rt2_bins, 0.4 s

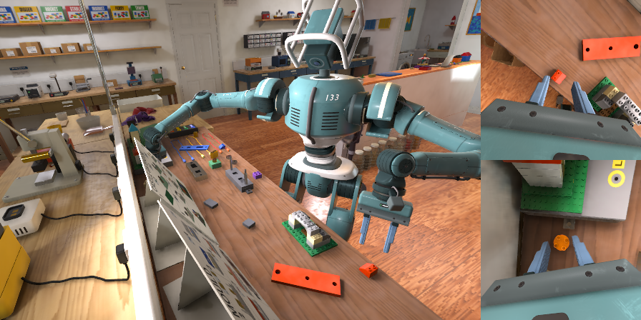R 385 -670 36, -7 -38 -92, -98 18 0, 43. L 427 285 97, 32 0 -95, 1 -100 0, 43. Base. Camera 983 290 583, -72 -53 -45, -57 82 -6

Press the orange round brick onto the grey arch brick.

0 127 126 119 128 128 128 154 128 128 128 128 128 128 154 128 128 128
